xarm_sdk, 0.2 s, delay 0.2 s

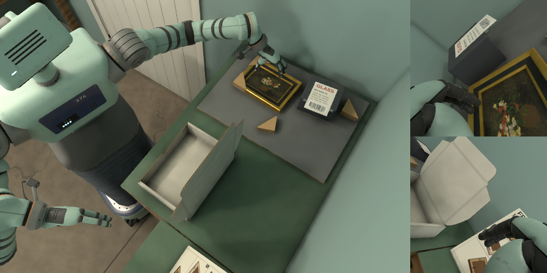R 443 -125 177, 24 24 -94, 66 67 34, 81, tips 13 -10 103, 18 89 104, 3 90 105. L 351 613 60, 4 -1 -100, -83 -55 -2, 75, tips 13 5 104, 18 -83 106, 3 -83 105. Base. Camera 752 43 925, -37 24 -90, 63 77 -5
right.set_servo_cartesian([443.4, -124.6, 176.7, 160.0, 0.1, 135.1])
right.set_gripper_position(850)
right.move_thumb(12.7, -10.4, 103.3)
right.move_index(17.8, 89.0, 104.3)
right.move_middle(3.4, 89.7, 105.3)
left.set_servo_cartesian([350.5, 613.4, 60.4, -178.6, -1.8, -56.4])
left.set_gripper_position(795)
left.move_thumb(13.1, 4.8, 104.4)
left.move_index(18.1, -83.3, 105.6)
left.move_middle(3.1, -82.9, 105.3)
base.move(0.0, 0.0, 0.0)

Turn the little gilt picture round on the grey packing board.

right.set_servo_cartesian([443.6, -124.2, 176.4, 160.1, 0.1, 135.1])
right.move_thumb(12.6, -10.3, 103.3)
right.move_middle(3.4, 89.6, 105.3)
left.set_servo_cartesian([356.5, 663.1, 60.6, -182.1, -1.3, -40.5])
left.set_gripper_position(793)
left.move_thumb(12.9, 4.3, 104.5)
left.move_index(18.1, -83.2, 105.6)
left.move_middle(3.1, -83.2, 105.3)
